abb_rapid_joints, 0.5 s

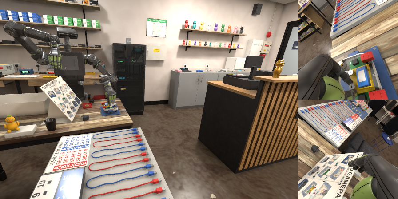R joints 142 24 -114 115 96 -69 87, 424 -44 1107, 0 0 -100, 100 0 0, 96, tips 15 -12 123, 21 106 124, 4 106 125, -13 107 122, -28 104 102. L joints 34 39 -29 93 26 -76 38, 566 311 806, 0 1 -100, -97 -22 0, 4, tips 16 -32 125, 16 -56 126, 6 -45 63, -10 -43 56, -22 -41 51. Torso joints 380. Base. Camera 1747 137 1244, -86 40 -32, 41 91 4
T_ROB_R: MoveAbsJ [142.2,24.1,-113.8,115.5,95.5,-68.6,87.4], vmax, fine, tool0;
T_ROB_R: g_MoveTo 96.0;
T_ROB_R: Set_thumb [15.0,-12.0,123.1];
T_ROB_R: Set_index [21.1,105.6,124.2];
T_ROB_R: Set_middle [3.9,106.3,125.3];
T_ROB_R: Set_ring [-12.5,106.7,121.6];
T_ROB_R: Set_little [-28.1,104.4,102.2];
T_ROB_L: MoveAbsJ [33.8,38.8,-29.3,93.3,25.9,-76.2,38.0], vmax, fine, tool0;
T_ROB_L: g_MoveTo 3.5;
T_ROB_L: Set_thumb [15.6,-31.9,125.0];
T_ROB_L: Set_index [16.1,-55.6,125.7];
T_ROB_L: Set_middle [6.5,-45.3,62.6];
T_ROB_L: Set_ring [-10.3,-43.1,56.1];
T_ROB_L: Set_little [-21.9,-41.5,51.2];
Set_torso [379.5];
Set_base [0.0,0.0,0.0];

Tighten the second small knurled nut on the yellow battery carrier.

T_ROB_R: MoveAbsJ [142.1,24.1,-113.8,115.4,95.5,-68.6,87.3], vmax, fine, tool0;
T_ROB_L: MoveAbsJ [36.9,44.3,-31.1,85.1,54.8,-63.8,-2.9], vmax, fine, tool0;
T_ROB_L: g_MoveTo 4.4;
T_ROB_L: Set_thumb [16.1,-30.9,124.9];
T_ROB_L: Set_index [16.1,-56.7,125.7];
T_ROB_L: Set_middle [6.4,-45.3,62.5];
T_ROB_L: Set_ring [-10.6,-42.7,55.7];
T_ROB_L: Set_little [-21.5,-41.4,51.2];
Set_base [-0.2,-0.2,0.0];
